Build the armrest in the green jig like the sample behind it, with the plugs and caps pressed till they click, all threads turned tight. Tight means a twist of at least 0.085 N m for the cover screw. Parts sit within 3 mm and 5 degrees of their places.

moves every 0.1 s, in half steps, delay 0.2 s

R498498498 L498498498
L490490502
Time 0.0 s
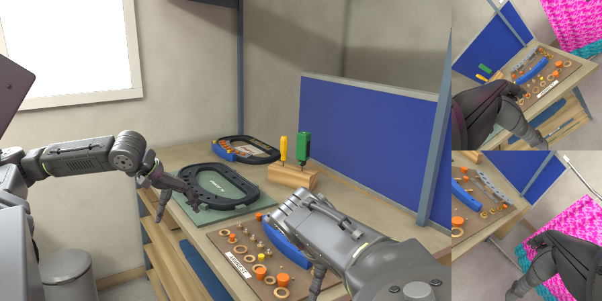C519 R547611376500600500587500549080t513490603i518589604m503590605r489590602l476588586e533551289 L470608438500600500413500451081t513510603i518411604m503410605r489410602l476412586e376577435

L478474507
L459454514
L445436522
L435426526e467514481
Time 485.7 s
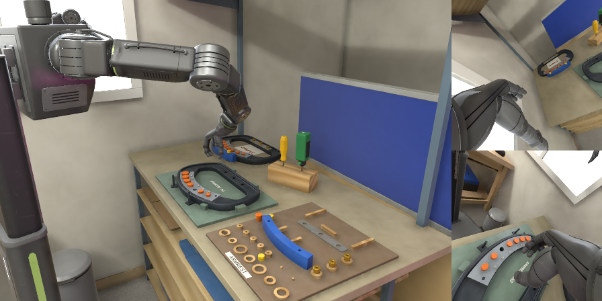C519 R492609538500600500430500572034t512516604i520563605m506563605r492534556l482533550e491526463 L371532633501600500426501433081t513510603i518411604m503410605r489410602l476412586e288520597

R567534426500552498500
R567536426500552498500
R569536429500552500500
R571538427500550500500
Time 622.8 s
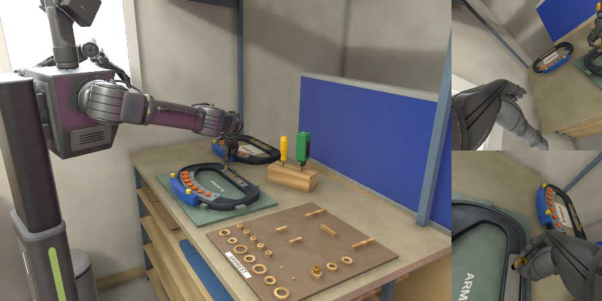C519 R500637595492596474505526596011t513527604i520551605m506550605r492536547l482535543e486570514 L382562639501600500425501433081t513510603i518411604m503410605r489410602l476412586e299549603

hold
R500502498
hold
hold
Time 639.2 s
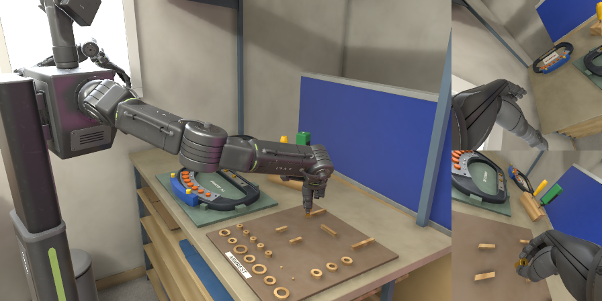C519 R558625481500600500519500598011t513526604i520549605m505551605r491535547l482535543e489565434 L383562639501600500425501433081t513510603i518411604m503410605r489410602l476412586e299549604

R461494645500474500500
R455496642500474500500
R447498640502474500500
R441500636502474498500
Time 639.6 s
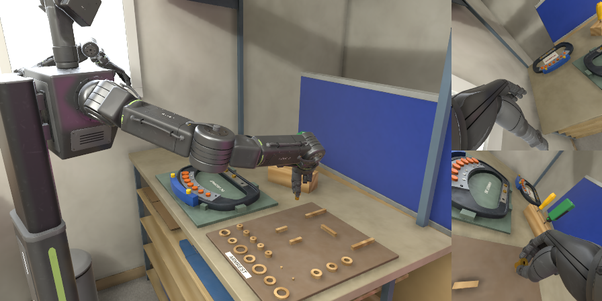C519 R553624504500600500505500600011t513526604i520549605m505551605r491535547l482535543e493568443 L383562639501600500425501433081t513510603i518411604m503410605r489410602l476412586e299549604

R435502634502476498500
R427506631498476500500
R421510629494476504500e513516579
R417514625488478506500e515512591
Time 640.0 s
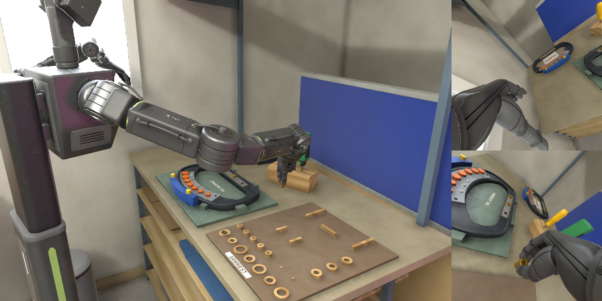C519 R543625528500600500490500600011t513526604i520549605m505551605r491535547l482535543e496572453 L383562639501600500425501433081t513510603i518411604m503410605r489410602l476412586e299549603

R411518623482480507500e514504601
R407522619478480509500e508504608
R406524615476482511500
R410526607476482511500
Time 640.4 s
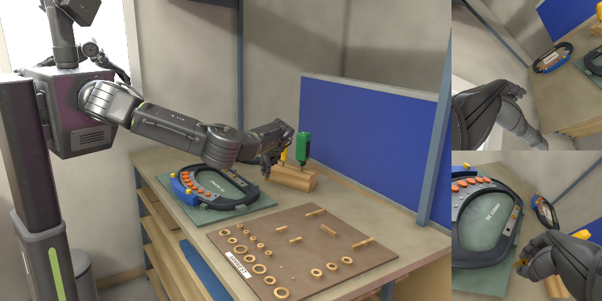C519 R532627544498600493480506598011t513526604i520549605m505551605r491535547l482535543e498573467 L383562639501600500425501433081t513510603i518411604m503410605r489410602l476412586e299549603

R418530595478484509500
R439538570480486507500t501510497m499495497r500501500
R460542545484488505500
R479534521
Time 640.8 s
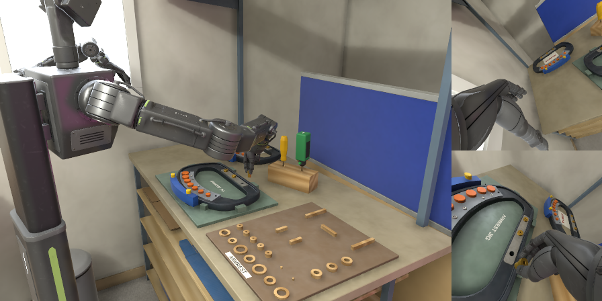C519 R518632561493598480470517594011t513526604i520549605m505551605r491535547l482535543e496575485 L382562639501600500425501433081t513510603i518411604m503410605r489410602l476412586e299549603

hold
hold
Rt500508497i500497499m500495498
hold
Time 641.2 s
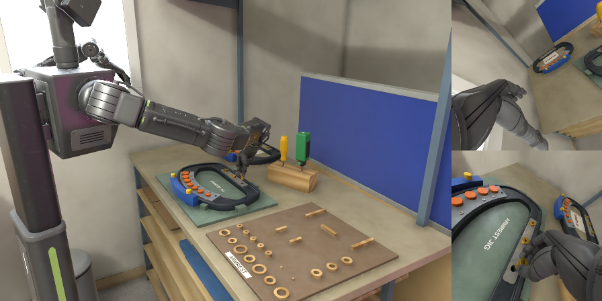C519 R515637565492596474466522591011t513526604i520549605m505551604r491536547l482535543e494576491 L382562639501600500425501433081t513510603i518411604m503410605r489410602l476412586e299549603

hold
hold
hold
R500498494
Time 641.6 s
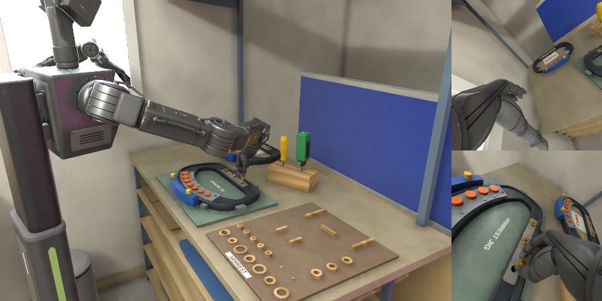C519 R515637565493596474466522591011t513526604i521549605m505551604r491536547l482535543e494576491 L382562639501600500425501433081t513510603i518411604m503410605r489410602l476412586e299549603

hold
hold
hold
hold
R502506498504500504500
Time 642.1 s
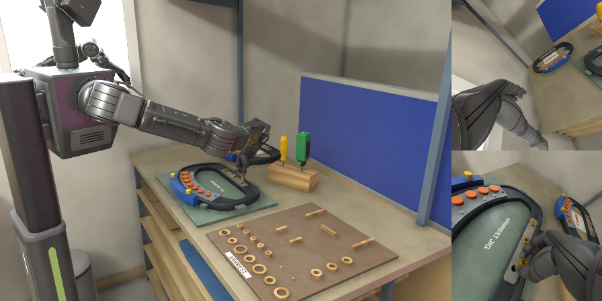C519 R515637564493596474466522591011t513526604i521549605m505551604r491536547l482535543e494576491 L382562639501600500425501433081t513510603i518411604m503410605r489410602l476412586e299549603

R502512498506500506500
R502514498
R500510498
R500506498
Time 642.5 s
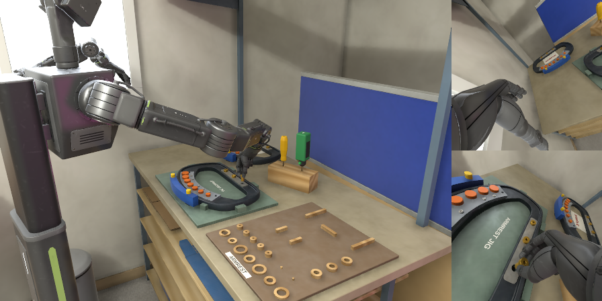C519 R515638564490597476466519592011t513526604i521549605m505551604r491536547l482535543e494577491 L382562639501600500425501433081t513510603i518411604m503410605r489410602l476412586e299549603

R498504498502500500500
hold
hold
Rt499509498
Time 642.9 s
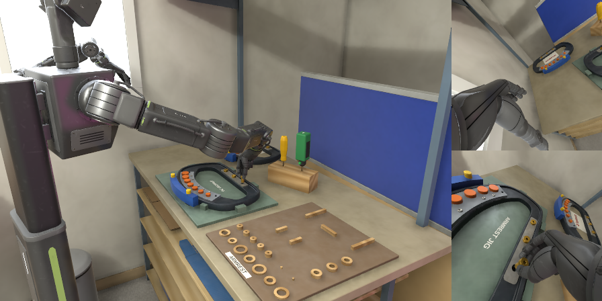C519 R515639565490597477466519592011t513526604i520549605m505551604r491536547l482535543e493578492 L382562639501600500425501433081t513510603i518411604m503410605r489410602l476412586e299549603

hold
hold
R500496496t499510497i499497499
R498494494t500512496i499496499m500494498
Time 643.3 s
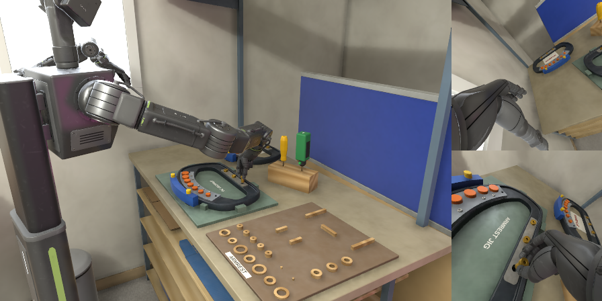C519 R515639565490597477466518592011t513526604i520549605m505551604r491536547l482535543e493578491 L382562639501600500425501433081t513510603i518411604m503410605r489410602l476412586e299549603

R496494490t500513496
R495496486t500508497i499497499m500495498
R497500486t500508498
hold
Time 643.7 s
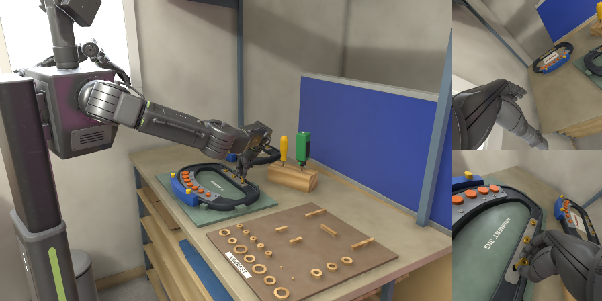C519 R515639564490597477466519592011t513527604i520549605m505552605r491536547l482535543e494578490 L382562639501600500425501433081t513510603i518411604m503410605r489410602l476412586e299549603

R498502496
R498500502
R500500504
R502500504
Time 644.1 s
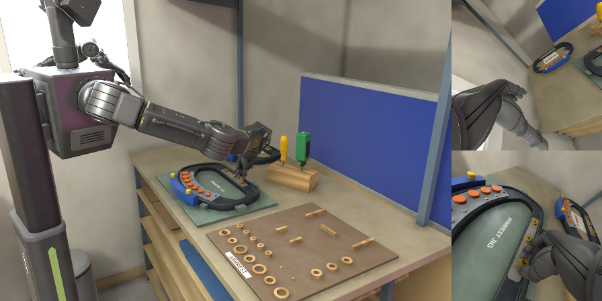C519 R514639563490597477466518592011t512526604i520549605m505551605r491536547l482535543e494578489 L382562639501600500425501433081t513510603i518411604m503410605r489410602l476412586e299549603

hold
R500500500
R500500498
R498502496
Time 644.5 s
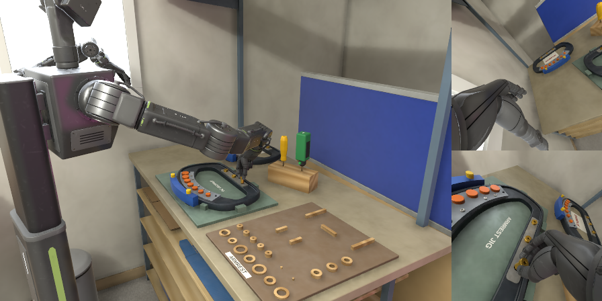C519 R515639564490597477465519592011t512526604i520549605m505551605r491536547l482535543e494578490 L382562639501600500425501433081t513510603i518411604m503410605r489410602l476412586e299549603

R498502494
R498500492
R498500492
R498500494
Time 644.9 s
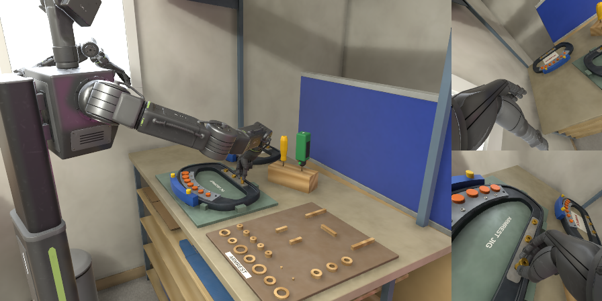C519 R515640563490597477466519592011t512526604i520549605m505551605r491536547l482535543e494578490 L382562639501600500425501433081t513510603i518411604m503410605r489410602l476412586e299549603

hold
R498502498
R498500500
R498500504
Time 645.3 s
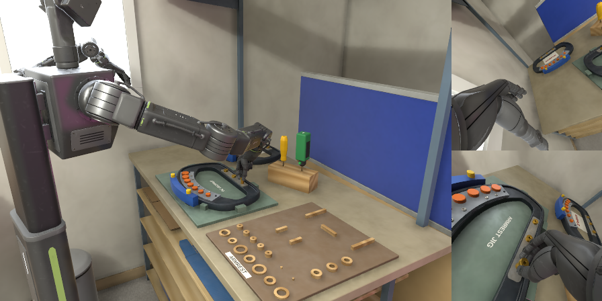C519 R514640563490597477466519592011t512526604i520549605m505551605r491536547l482535543e494579489 L382562639501600500425501433081t513510603i518411604m503410605r489410602l476412586e299549603

R500500504
R504498504
R504500502504500500500
R500500500508500498500t501510497
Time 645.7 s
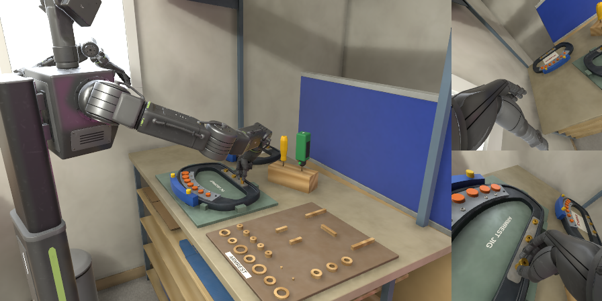C519 R515640564490597477465519592011t512526604i520549605m505551605r491536547l482535543e493579490 L382562639501600500425501433081t513510603i518411604m503410605r489410602l476412586e299549603

R496500494516500495500t501509497
R496500488524500493500t501510497m500494498
R495502484530500491500t501511496e505514432
R495502484532500489500t501512496i499496499m500493497
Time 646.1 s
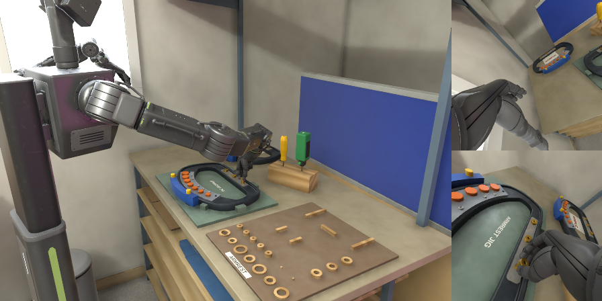C519 R515640563492599485466512593011t513526604i520549605m505551605r491536547l482535543e494580487 L382562639501600500425501433081t513510603i518411604m503410605r489410602l476412586e299549603

R495504484530500491500t501511497m500494497
R497504486526502493500t500509498i499497499
R496504490518500495500
Rt500508498m500495498
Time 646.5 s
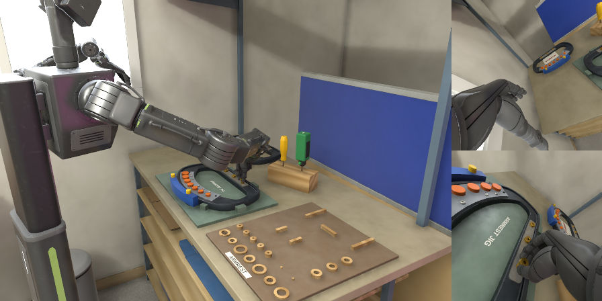C519 R514641562497600500466499594011t513526604i520549605m505551605r491536547l482535543e494582477 L382562639501600500425501433081t513510603i518411604m503410605r489410602l476412586e299549603

R498500496t500509497
R498498498502500500500
hold
hold
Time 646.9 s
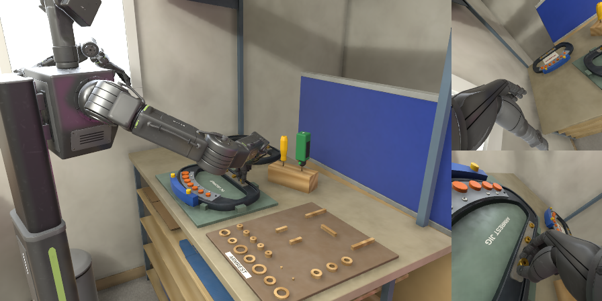C519 R514641562498600503466496594011t513526604i519549605m505551605r491536547l482535543e493583474 L382562639501600500425501433081t513510603i518411604m503410605r489410602l476412586e299549603

hold
R500500498
R500502498
hold
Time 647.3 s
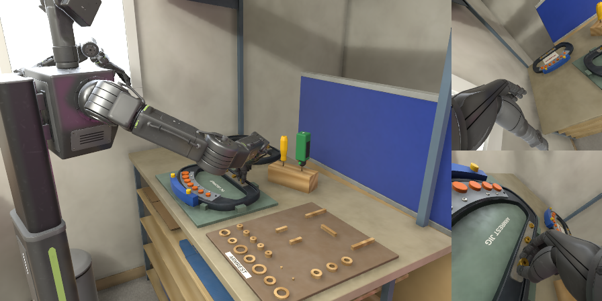C519 R514641562498600503466496594011t513526604i519549605m505551605r491536547l482535543e493583474 L382562639501600500425501433081t513510603i518411604m503410605r489410602l476412586e299549603

R500502498
hold
hold
hold
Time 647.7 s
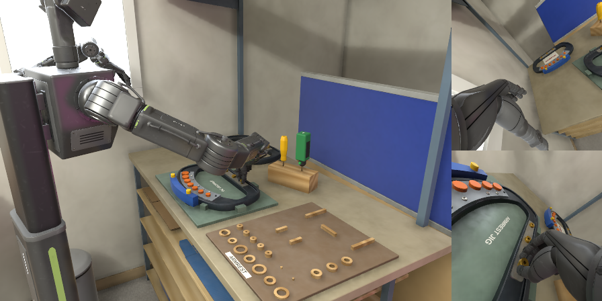C519 R514642562498600503466496594011t513526604i519549605m505551605r491536547l482535543e493583474 L382562639501600500425501433081t513510603i518411604m503410605r489410602l476412586e299549603

Rt500506498i500498499m500496498
Rt500502500i500499500m500499500
Rt500499500i500501500m500501500
Rt500499500m500501500
Rt500498500i500502500m500502500
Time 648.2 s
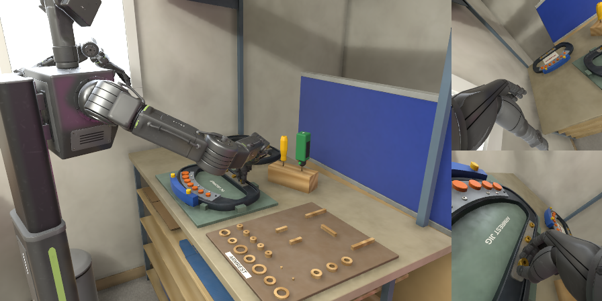C519 R514642562498600503466496594013t513525604i520550605m505552605r491536547l482535543e493583474 L382562639501600500425501433081t513510603i518411604m503410605r489410602l476412586e299549603

Rt500498500i500503500m500503500
Rt500496500i500505500m500504500
Rt500497500i500506500m500504500r500498502l500499503
Ri500505500r500498505
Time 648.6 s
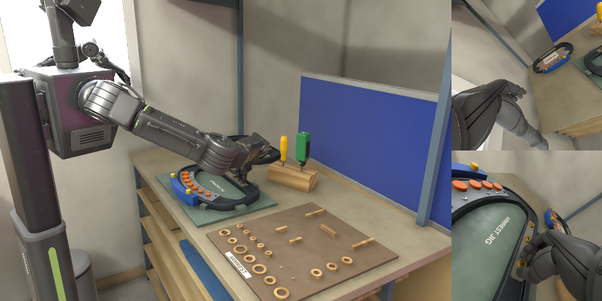C519 R514642562498600503466496594018t513523604i520553605m505555605r491536547l482535543e493583474 L382562639501600500425501433081t513510603i518411604m503410605r489410602l476412586e299549603

Rr500498505l500498505
Rm500501500r500500503
Rr500500502l500500502
R498498498r500500502l501500501
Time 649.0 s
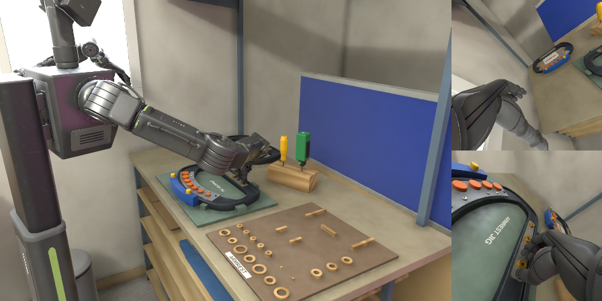C519 R514642562498600503466496594024t512521604i520558605m505558605r492534552l481533548e493583474 L382562639501600500425501433081t513510603i518411604m503410605r489410602l476412586e299549603

R498488498l501500501
R498478498r500500502
R500462498l500500501
R500450496r500500502l500500501
R500446496r500500501
